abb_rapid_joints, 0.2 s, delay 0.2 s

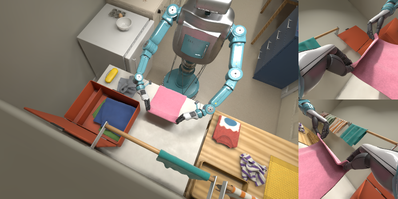R joints 64 15 -37 41 109 -33 -73, 743 -115 175, 49 46 -74, 55 50 67, 0, tips 14 43 125, 20 56 126, 4 54 127. L joints 82 22 -96 41 16 23 68, 745 111 176, 50 -45 -74, -54 50 -67, 0, tips 15 -38 124, 22 -47 125, 5 -46 125. Torso joints 317. Base. Camera 1135 64 1278, -38 -17 -91, -43 90 2
T_ROB_R: MoveAbsJ [64.0,15.1,-37.4,41.2,109.0,-32.9,-73.2], vmax, fine, tool0;
T_ROB_R: g_MoveTo 0.0;
T_ROB_R: Set_thumb [14.3,43.4,125.4];
T_ROB_R: Set_index [19.6,55.8,126.1];
T_ROB_R: Set_middle [3.8,53.8,127.0];
T_ROB_L: MoveAbsJ [81.8,21.7,-96.4,40.7,15.6,23.1,68.2], vmax, fine, tool0;
T_ROB_L: g_MoveTo 0.0;
T_ROB_L: Set_thumb [15.0,-38.2,123.7];
T_ROB_L: Set_index [21.6,-47.5,124.8];
T_ROB_L: Set_middle [4.6,-45.6,125.1];
Set_torso [317.1];
Set_base [0.0,0.0,0.0];

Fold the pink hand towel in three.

T_ROB_R: MoveAbsJ [61.4,13.5,-34.3,38.6,110.3,-33.3,-79.5], vmax, fine, tool0;
T_ROB_R: Set_thumb [18.9,78.5,109.0];
T_ROB_R: Set_index [19.7,33.1,115.3];
T_ROB_R: Set_middle [4.9,40.5,119.8];
T_ROB_L: MoveAbsJ [77.8,20.4,-93.6,37.4,15.7,24.7,64.4], vmax, fine, tool0;
T_ROB_L: Set_thumb [18.7,-64.8,111.4];
T_ROB_L: Set_index [18.1,-27.8,114.5];
T_ROB_L: Set_middle [5.1,-36.3,119.4];
